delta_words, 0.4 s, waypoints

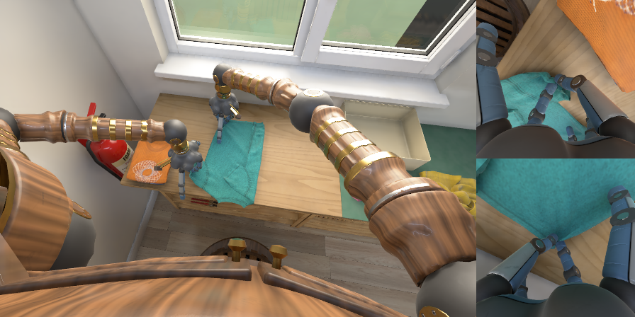R -69 848 665, -5 100 1, -99 -5 15, 0, tips 0 -7 181, 124 0 173, 1 11 184, -124 0 173. L -206 850 400, 0 100 0, -99 0 16, 0, tips 0 10 181, 130 0 169, 0 -9 179, -130 0 169. Base. Camera 1710, 0 88 47, 100 0 0

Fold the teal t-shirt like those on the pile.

R right 2 up 3 tipleft 1t500531479i492500504m499452465r507500504 L right 5 up 8 near 1 tipleft 1t500469479i487500507m500539470r512500507
